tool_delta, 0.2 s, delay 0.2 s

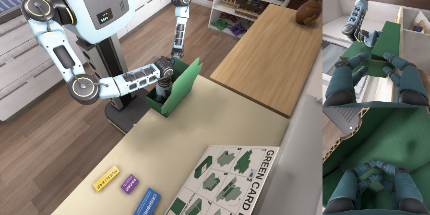R -12 686 472, 0 100 -1, 98 0 19, 0, tips 19 -6 130, 19 6 130, -19 5 131, -19 -7 131. L 36 654 642, -15 -23 -96, -23 95 -19, 30, tips 18 23 131, 19 -23 131, -19 -28 132, -19 25 131. Base. Camera 1443, -4 85 53, 100 5 0

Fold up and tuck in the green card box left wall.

R500499511500501500501t500504499i500494498m500494498r500508498 L495485510503481475513t500506500i500493500m500497500r500506500 B500500500
